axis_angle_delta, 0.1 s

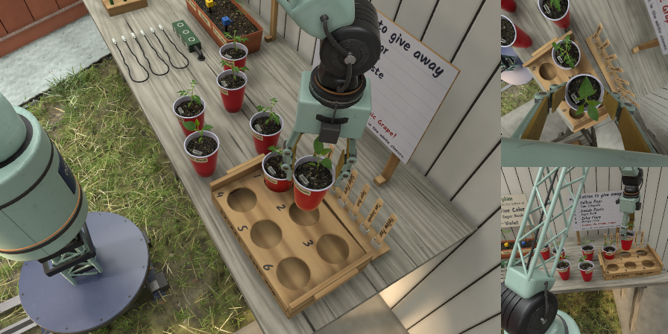R 646 -453 1012, 0 1 -100, 79 -61 -1, 89. Base. Camera 291 -800 1672, 29 52 -80, 87 -48 1

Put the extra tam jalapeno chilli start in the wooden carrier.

position: 0.0 0.0 -3.0; rotation: -0.73 -0.68 0.05 0.4; gripper: 8.3
base: 0.0 0.0 0.0
